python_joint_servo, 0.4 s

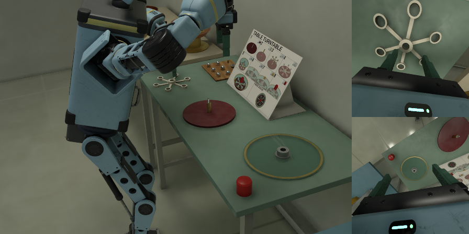R joints 145 57 -93 103 -63 112 -129, 396 -318 463, 0 0 -100, 0 100 0, 110. L joints 106 95 -123 133 -114 66 -123, 255 419 58, 1 -1 -100, -25 97 -1, 63. Torso joints 477. Base. Camera 169 -1629 976, 4 86 -50, 99 -8 -7
right.servo_j([2.526, 1.002, -1.631, 1.800, -1.093, 1.960, -2.259])
right.gripper.move(0.110)
left.servo_j([1.859, 1.664, -2.142, 2.314, -1.988, 1.146, -2.145])
left.gripper.move(0.063)
torso.move(0.477)
base.move(0.000, 0.000, 0.000)

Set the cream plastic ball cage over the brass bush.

left.servo_j([1.824, 1.621, -2.166, 2.338, -2.047, 1.116, -2.057])
